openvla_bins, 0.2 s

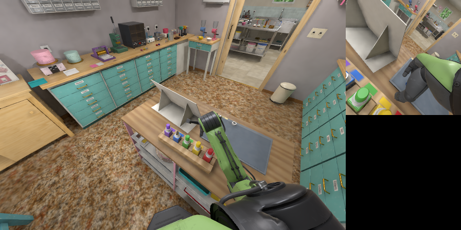R 171 88 661, 0 69 72, 40 -66 64, 31, tips 15 15 124, 15 78 126, 7 44 74, -10 40 66. Base. Head -17 46. Camera 709, 0 -70 -72

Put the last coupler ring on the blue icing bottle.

133 126 130 128 132 132 81 128 128 128 128 128 128 128 128 128 128 128 128 128 128 128 128 128
